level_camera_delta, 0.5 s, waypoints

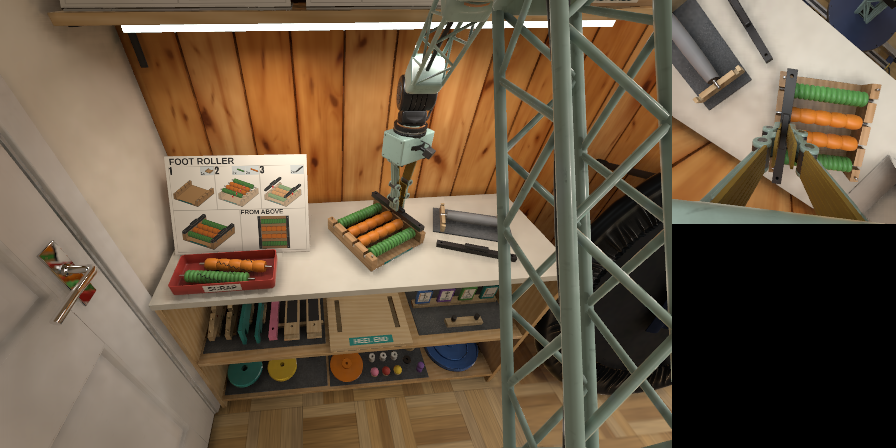R 201 557 774, 0 100 0, -83 0 -55, 13. Base. Head -5 40. Camera 665, 0 64 77, 100 0 0

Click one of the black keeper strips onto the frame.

R505501504500500500487 B500500500 E499500
